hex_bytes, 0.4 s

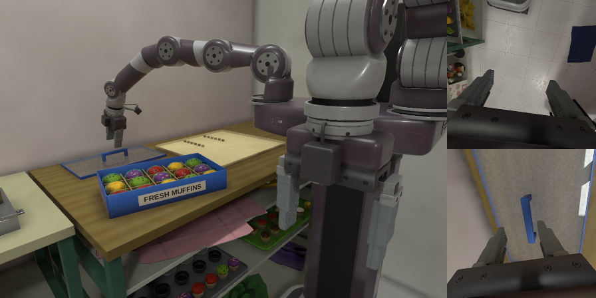R -447 271 1066, -25 94 23, 68 34 -65, 56. L 118 185 277, 0 100 0, 72 0 -70, 94. Base. Camera 358, 0 28 96, 100 2 0

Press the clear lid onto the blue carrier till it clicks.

7EC85A8B17F88047F7AF4800800800800800800000800800800
